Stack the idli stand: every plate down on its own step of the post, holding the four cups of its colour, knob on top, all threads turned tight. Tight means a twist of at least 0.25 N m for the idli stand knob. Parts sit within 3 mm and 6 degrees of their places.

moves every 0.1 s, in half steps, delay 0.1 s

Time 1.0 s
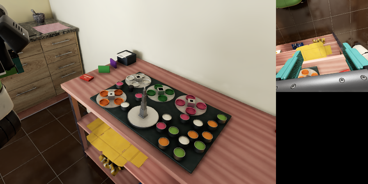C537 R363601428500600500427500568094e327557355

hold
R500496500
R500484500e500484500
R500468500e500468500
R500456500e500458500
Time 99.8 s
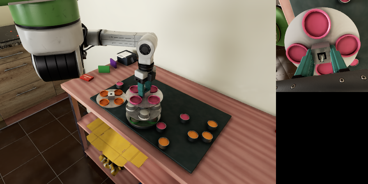C537 R509628425500600500566500575038e431571451

R500516500
R500522500
R499526497
R498526499
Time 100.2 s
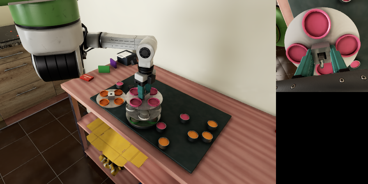C537 R509632425500600500566500575038e431573450

R500522500
R500518500
R500512500
R500508500500500500510
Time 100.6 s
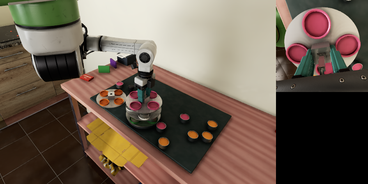C537 R509637425500600500566500575038e430576449

hold
hold
hold
hold
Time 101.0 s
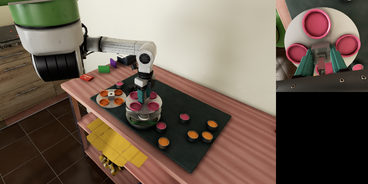C537 R509637425500600500566500575039e430577449

hold
hold
hold
R501486498500500500508
R505472496
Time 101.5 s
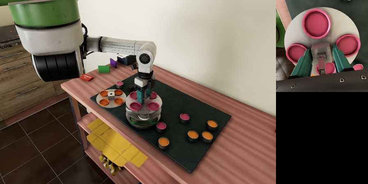C537 R509637425500600500566500575052e430577449

R522472482504498505500e543478513
R540482465507496508500e583480515
R563496446509494512500
R573508436513492514500
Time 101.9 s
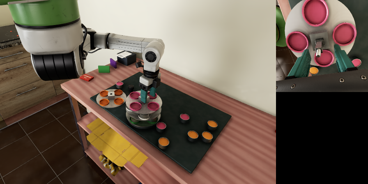C537 R516632419496600503564500577056e439573451

R577520433513490514500
R572530438512490516500e644508474
R555546451512490516500e625492470
R537558468513492517500e597496470
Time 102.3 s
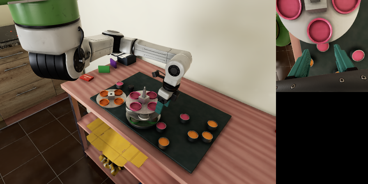C537 R531638406484598511559501581056e471575449

R514572487512492516500e564516472
R497578501510492515500
R488564509509492512500
R488542509508494509500
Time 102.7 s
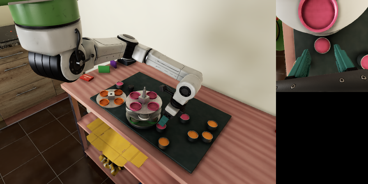C537 R533653404471594518553500585056e486577443

R493520505
R497506501
R499500502500500500500
hold
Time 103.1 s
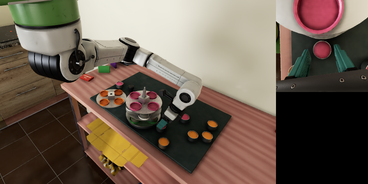C537 R532657405468593520552499586056e488581441

R500502500
R497512501
R495526502
R494532503
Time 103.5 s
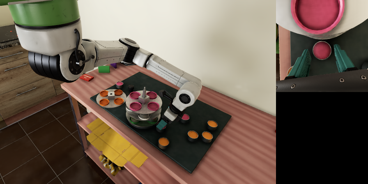C537 R532659405468593520552499586056e487581441

R495530502497500501486
R496518502
R497508501
hold
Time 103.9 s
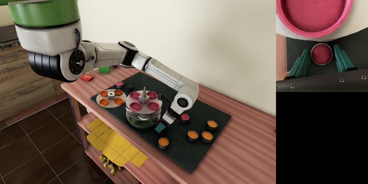C537 R531664406468593519552501586056e486585440

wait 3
R500500500500500500494
hold
hold
R504486498
R508468493
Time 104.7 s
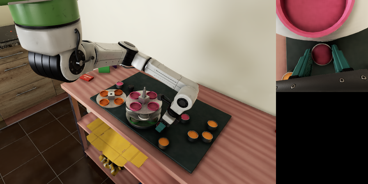C537 R531665405468593519552501586046e486585440

R514440487501496498500e516466504
R517416482500492500500e527442506
R516404484502486501500e529430505
R512404486500482500500e521422507
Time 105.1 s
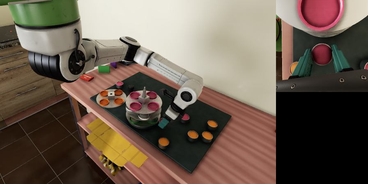C537 R533653403468593518549500587046e489578441

R502414497500482500500e508426509
R492426507499482502500e489440515
R475444520499482502500
R460462535500480500500e451460525
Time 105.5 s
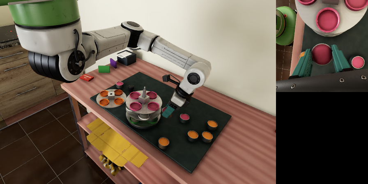C537 R534635402465593514538500593046e491563443

R448484547500480500500e438454529
R443498552500482500500e432472526
R451506541500486500500e441496519
R468508528500490500500e455502514
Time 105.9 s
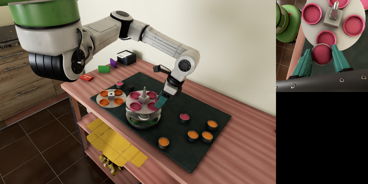C537 R524630411464593509524500597046e478555449

R485506514502494501500
hold
hold
hold
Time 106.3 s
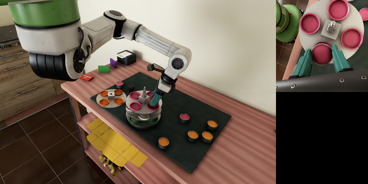C537 R520631415463593508519499598046e473555451

R500510500497500501500
R500520500
R500522500498500499500
R499518497
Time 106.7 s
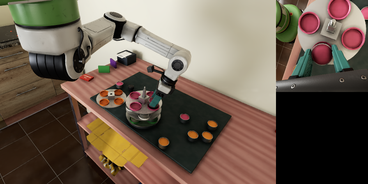C537 R520634415463593507519501598046e473557451

R498514499
R500508500500500500510
hold
R500500500
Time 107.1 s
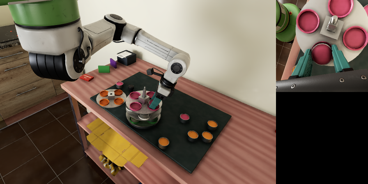C537 R520637415463593506519501598046e473559451

hold
hold
hold
R502488497
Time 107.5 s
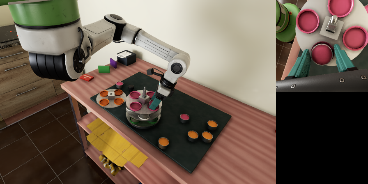C537 R520637415463593506519501598056e473559451

R507478495
R524480498500494496500
R543492501499486490500
R565512507497480485500e520512493
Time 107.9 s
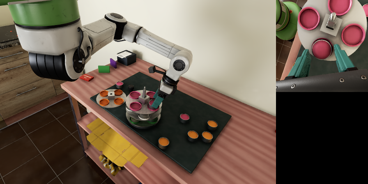C537 R522634415464593506518501598056e474558451

R583532512498476483500e529526489
R591544515500472479500e530534487
R592550516501472478500e531536486
R590552519503472479500
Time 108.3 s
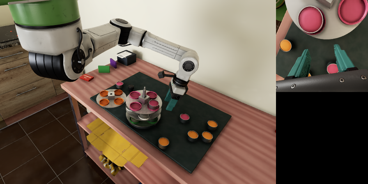C537 R538639417475597499500501600056e479563449

R589556518503472479500
R580558518505472480500
R569556516506474481500
R549546512505478482500
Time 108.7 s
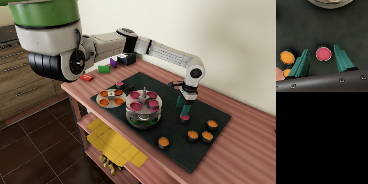C537 R558652421491600498478500597056e486572444

R527532506503482486500
R511516501503490490500
R503506499
hold
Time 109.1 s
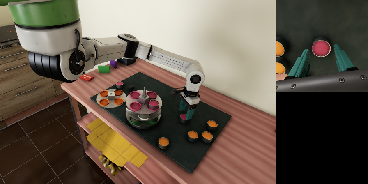C537 R564658422500600500467500595056e487577443

hold
R500514500e504500498
R500528500
R499532497
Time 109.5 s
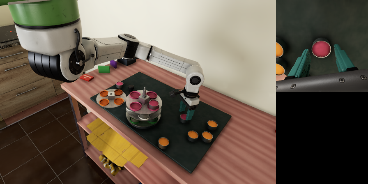C537 R564660422500600500467500595056e487577442

R498528499500500500486
R500518500
R500510500
R500502500
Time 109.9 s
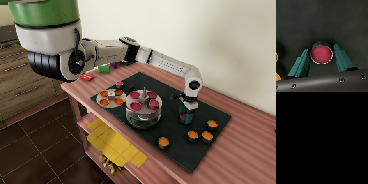C537 R564665422500600500468500595052e488580441

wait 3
R500500500500500500493
R500500500500500500504
hold
hold
R500484500
R495464502
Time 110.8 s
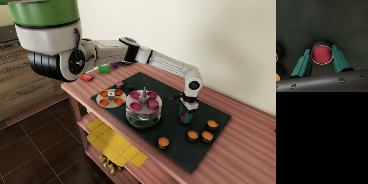C537 R564666422500600500468500595046e488580441

R475438507
R456422512e453450533
R439414518e440440537
R430416522
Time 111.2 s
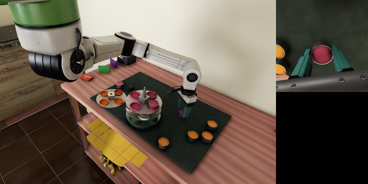C537 R559654424500600500468500595046e482574446

R422422525
R417428524
R411438528e409458519
R406450527e401478513
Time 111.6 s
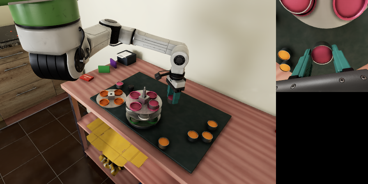C537 R543637429500600501468500595046e465563452

R406466527e392522503
R413484527e402542495
R441504519e435530493
R467518509e466518495
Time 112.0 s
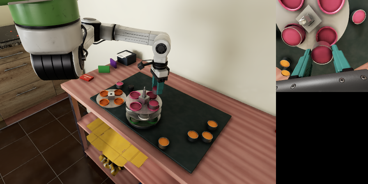C537 R523630434501600500468500595046e443565453

R489514503
hold
R500500500
hold
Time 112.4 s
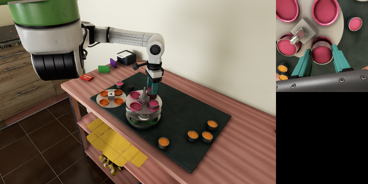C537 R519632436500600500468500595046e439567452

R500500500
R500510500
R500520500
R500522500
R500518500
